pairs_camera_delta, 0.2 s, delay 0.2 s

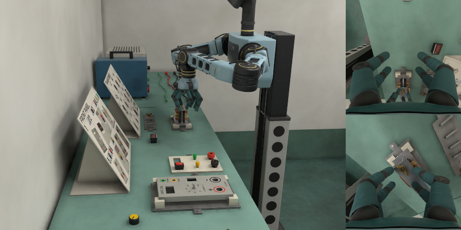R 54 -51 1832, -1 95 30, -84 -17 51, 37, tips 19 -27 131, 19 27 131, -19 26 131, -19 -26 131. L 64 -34 1626, -1 95 31, -100 2 -9, 55, tips 19 36 131, 19 -35 131, -19 -35 131, -19 36 131. Base. Camera 635, 1 -95 -31

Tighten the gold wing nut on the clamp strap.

R: position x=-9 y=+6 z=-13 rotation rx=+0.4 ry=-18.0 rz=-6.0 grip=+1 thumb thumb_x=+0 thumb_y=+0 thumb_z=+0 index index_x=+0 index_y=+1 index_z=+0 middle middle_x=+0 middle_y=+0 middle_z=+0 ring ring_x=+0 ring_y=+0 ring_z=+0 | L: position x=+0 y=+0 z=+0 grip=+1 thumb thumb_x=+0 thumb_y=+0 thumb_z=+0 index index_x=+0 index_y=+0 index_z=+0 middle middle_x=+0 middle_y=+0 middle_z=+0 ring ring_x=+0 ring_y=+1 ring_z=+0 | base forward=+0 left=+0 turn_left=+0.0
